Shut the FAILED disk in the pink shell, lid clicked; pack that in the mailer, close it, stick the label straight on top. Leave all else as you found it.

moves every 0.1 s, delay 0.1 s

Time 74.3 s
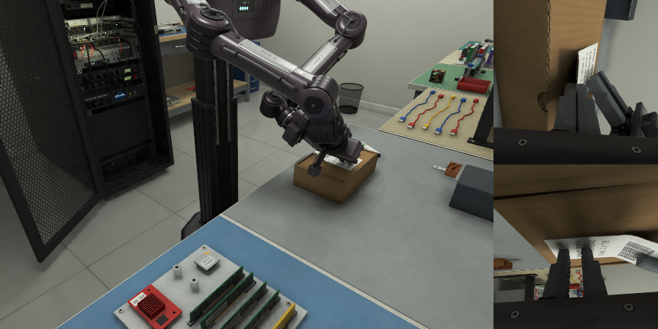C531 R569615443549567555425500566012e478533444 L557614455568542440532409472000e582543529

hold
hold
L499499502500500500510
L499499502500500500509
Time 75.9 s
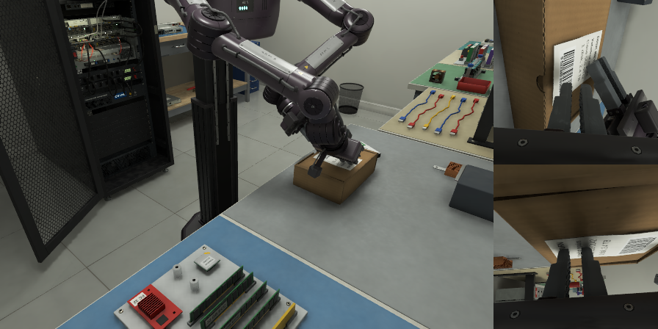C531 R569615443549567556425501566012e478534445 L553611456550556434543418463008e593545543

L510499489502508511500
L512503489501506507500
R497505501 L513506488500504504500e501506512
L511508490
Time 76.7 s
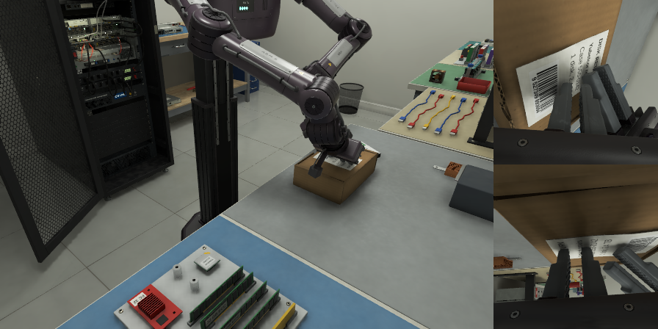C531 R569615443549567555425501566012e478534445 L561614448533563430550425457007e595551555

L488504511
L484505515
L485503514
L486503512
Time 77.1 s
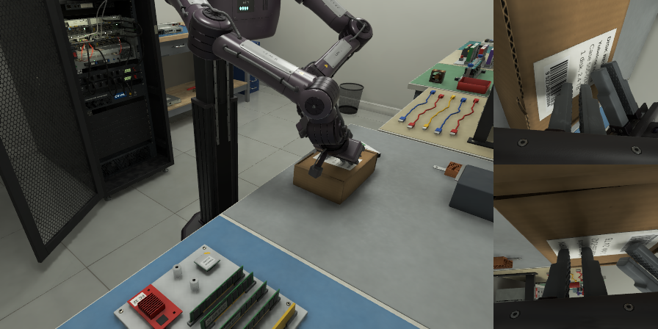C531 R570615443549567555425501566012e478534445 L557615452533563430550425457007e595551554

L489503509
L493502506
hold
hold
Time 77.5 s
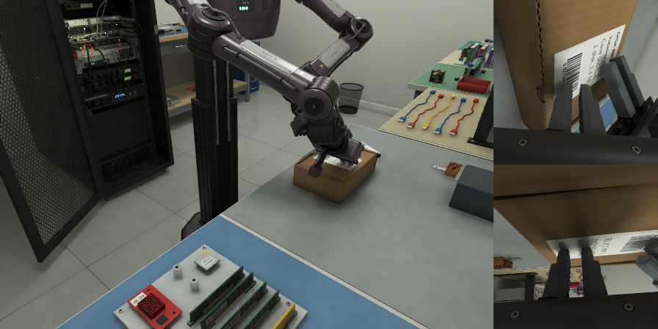C531 R569615443549567555425501566012e478534445 L554615454533563430550425457007e595550553

hold
R497498502 L497496503
R495491501499500502540 L498490504501500501540
R491481498500500501540 L501482508500500500540
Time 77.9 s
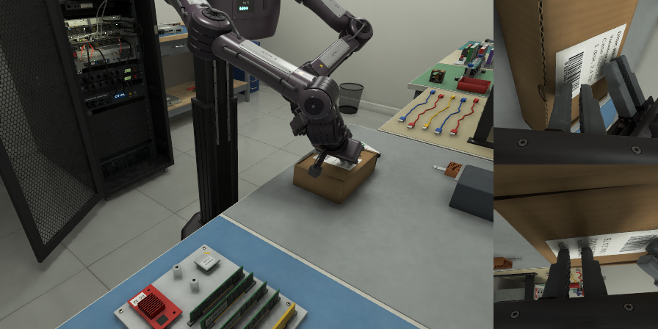C531 R569614443548568555425500566012e476533444 L554613455533564430550426456008e596551554

R483475494500500500540 L502476513500500500540
R473472490500500500540 L504472521500500500540
R465473486500500500540 L507471529500500500540
R460474483500500500540e467483489 L509470534500500500540
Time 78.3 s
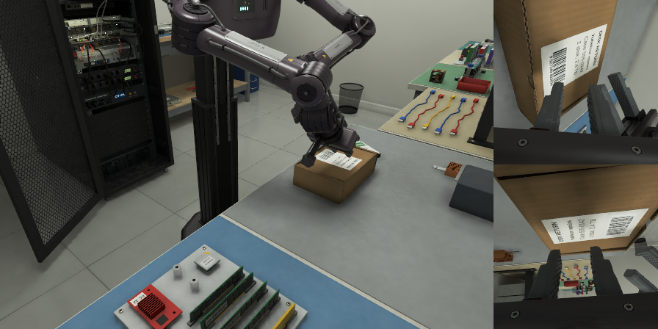C531 R558603438548568555425500566052e463528438 L556602463533564430550426456047e602546562

R458475481500500500538 L510471537500500500540
R459476482 L511473537500499500540
R462477484 L510475534500499500532
R469482487 L507480527
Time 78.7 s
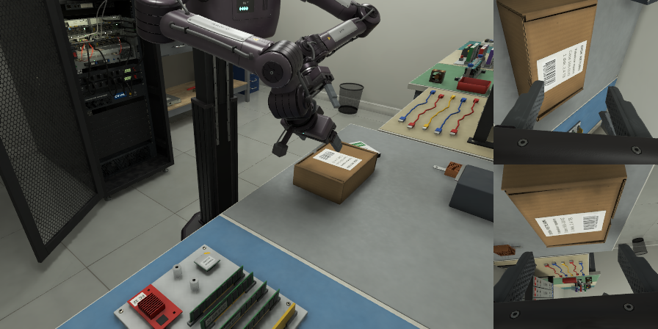C531 R542594431549568554425500566090e447521436 L560591477533564431551426456079e608538577

R478487491 L505486520
R488493496 L502493511
hold
hold
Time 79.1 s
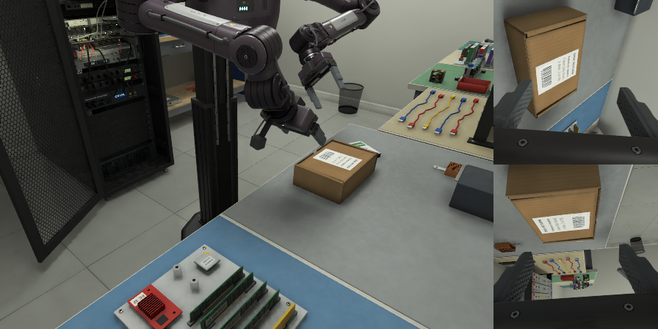C531 R534589427549568555425500566090e444519436 L562585483533564431551426456090e609536582

hold
L499500502
hold
hold
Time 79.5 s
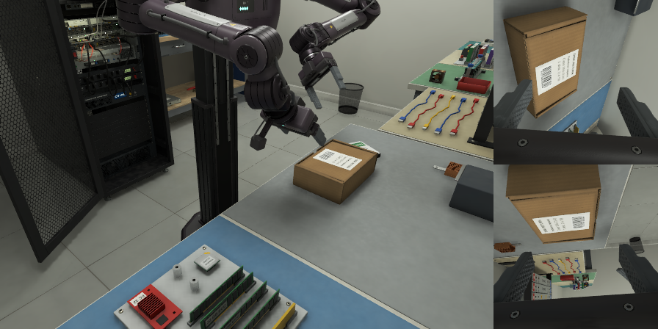C531 R534589427548568555425500566090e444519436 L563585483533564431551426456090e609536582

hold
hold
hold
hold
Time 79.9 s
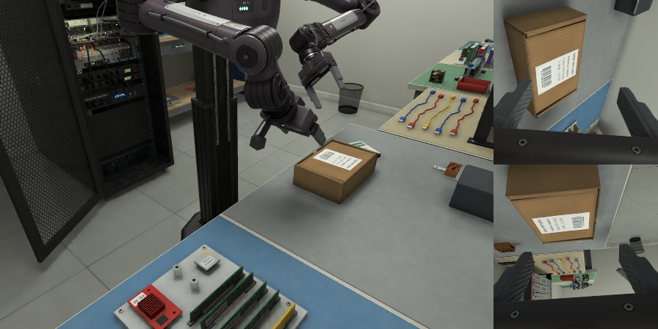C531 R534589427548568555425500566090e444519436 L563585483533564431551426456090e609536582

hold
hold
hold
hold
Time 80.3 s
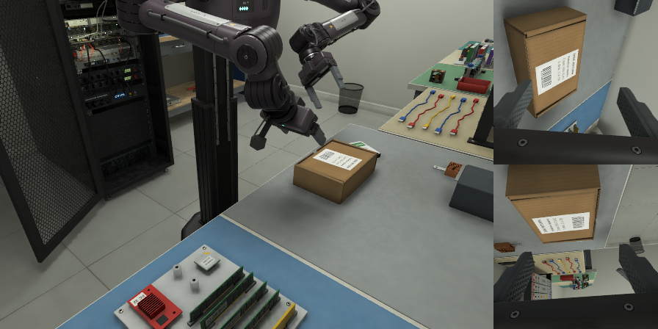C531 R534589427548568555425500566090e444519436 L563585483533564431551426456090e609536582

done
